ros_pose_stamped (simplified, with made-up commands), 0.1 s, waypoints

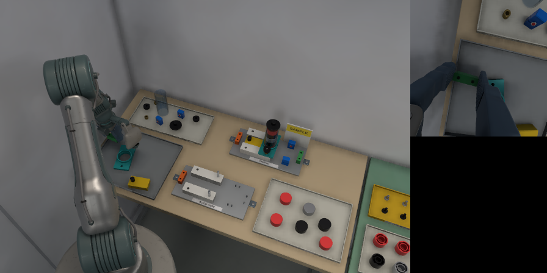R 437 385 46, 21 2 -98, 12 -99 0, 47. Base. Camera -148 -421 1261, 50 35 -79, 55 -84 -2
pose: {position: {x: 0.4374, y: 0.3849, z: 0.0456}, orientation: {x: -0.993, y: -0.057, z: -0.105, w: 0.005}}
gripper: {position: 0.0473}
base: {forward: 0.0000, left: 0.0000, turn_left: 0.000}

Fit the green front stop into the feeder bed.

pose: {position: {x: 0.4406, y: 0.3357, z: 0.0889}, orientation: {x: -0.994, y: 0.015, z: -0.106, w: -0.002}}
gripper: {position: 0.0375}
base: {forward: 0.0009, left: 0.0006, turn_left: 0.000}
